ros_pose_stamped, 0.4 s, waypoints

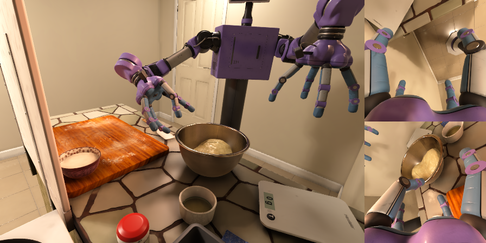R 656 -448 149, 50 66 -56, -34 -45 -83, 64, tips 0 -15 179, 114 0 177, 0 69 182, -114 0 177. L 737 -27 237, 0 0 -100, -45 -89 0, 195, tips 0 110 179, 110 0 179, 0 -110 179, -110 0 179. Camera 1288 -481 384, -92 9 -37, 7 100 5
right_pose: {position: {x: 0.6560, y: -0.4479, z: 0.1486}, orientation: {x: -0.837, y: 0.280, z: -0.148, w: 0.446}}
right_gripper: {position: 0.0642}
right_thumb: {thumb_x: 0.0000, thumb_y: -0.0151, thumb_z: 0.1791}
right_index: {index_x: 0.1141, index_y: 0.0000, index_z: 0.1771}
right_middle: {middle_x: 0.0000, middle_y: 0.0687, middle_z: 0.1817}
right_ring: {ring_x: -0.1141, ring_y: 0.0000, ring_z: 0.1771}
left_pose: {position: {x: 0.7371, y: -0.0267, z: 0.2374}, orientation: {x: -0.973, y: 0.230, z: 0.000, w: 0.001}}
left_gripper: {position: 0.1954}
left_thumb: {thumb_x: 0.0000, thumb_y: 0.1098, thumb_z: 0.1788}
left_index: {index_x: 0.1099, index_y: 0.0000, index_z: 0.1788}
left_middle: {middle_x: 0.0000, middle_y: -0.1099, middle_z: 0.1788}
left_ring: {ring_x: -0.1099, ring_y: 0.0000, ring_z: 0.1788}

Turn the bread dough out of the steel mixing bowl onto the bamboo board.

right_pose: {position: {x: 0.7019, y: -0.3868, z: 0.0965}, orientation: {x: -0.837, y: 0.280, z: -0.148, w: 0.446}}
right_gripper: {position: 0.0580}
right_thumb: {thumb_x: 0.0000, thumb_y: -0.0147, thumb_z: 0.1789}
right_index: {index_x: 0.1146, index_y: 0.0000, index_z: 0.1769}
right_middle: {middle_x: 0.0000, middle_y: 0.0627, middle_z: 0.1791}
right_ring: {ring_x: -0.1145, ring_y: 0.0000, ring_z: 0.1769}
